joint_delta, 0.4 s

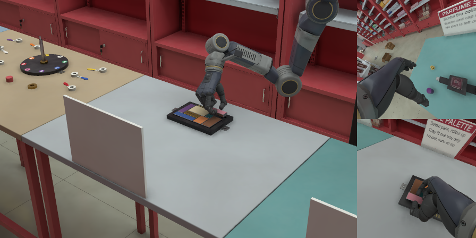R joints 72 21 -14 97 46 -99 -25, 381 -443 847, 7 37 -93, 98 -18 0, 10, tips 18 29 107, 18 63 108, 7 45 63, -10 43 56, -22 41 51. L joints -28 81 53 95 -66 -92 -20, 539 329 1088, 3 0 -100, -81 -58 -2, 96, tips 15 12 123, 21 -106 124, 4 -106 125, -13 -107 122, -28 -104 102. Torso joints 546. Base. Camera 1800 213 1695, -76 -43 -49, -49 87 -2

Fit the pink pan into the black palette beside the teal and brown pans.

R498498498496499503495490t500505498i501494497m500500500r500500500l501499500 B500500500
